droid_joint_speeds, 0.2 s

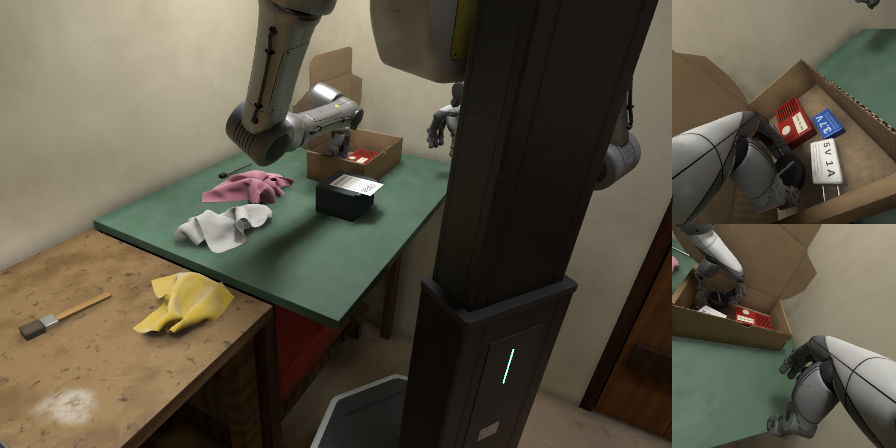R joints -17 14 -13 127 2 -72 14, 421 -290 913, 0 0 -100, 100 1 0, 63, tips 12 11 134, 25 90 135, 7 90 135, -11 91 132. L joints 27 12 -55 83 14 -52 15, 590 -43 845, 9 6 -99, -68 73 -2, 47, tips 13 -17 134, 25 -78 135, 7 -82 135, -11 -74 131. Torso joints 914. Base. Camera -532 507 1350, 78 -38 -50, -43 -90 3

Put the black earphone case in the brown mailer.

[0.00, 0.00, 0.00, 0.00, 0.00, 0.00, 0.00, 0.39, 0.000, 0.000, 0.000, 0.000, 0.000, 0.000, 0.000, 0.000, 0.000, 0.000, 0.000, 0.000, 0.00, -0.02, 0.00, -0.06, -0.02, 0.01, 0.01, 0.69, 0.000, 0.000, 0.000, 0.000, 0.000, 0.000, 0.000, 0.000, 0.000, 0.000, 0.000, 0.000, 0.000, 0.000, 0.000, 0.00]
